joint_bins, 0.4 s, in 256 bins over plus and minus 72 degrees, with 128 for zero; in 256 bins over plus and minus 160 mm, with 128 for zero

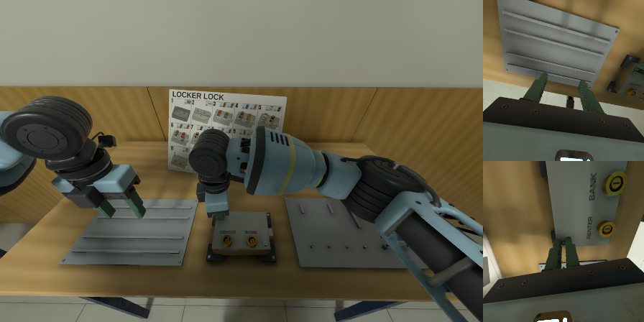R joints 111 4 -81 90 82 -98 167, 454 58 49, 0 0 -100, -99 -14 0, 9. L joints 127 60 -85 125 100 -97 66, 411 261 125, 0 0 -100, 0 -100 0, 60. Torso joints 380. Base. Head 0 40. Camera 209 0 442, 77 0 -64, 0 -100 0

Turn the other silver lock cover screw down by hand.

128 128 128 129 127 128 130 45 128 128 128 128 128 128 128 139 128 128 128 128 128 128
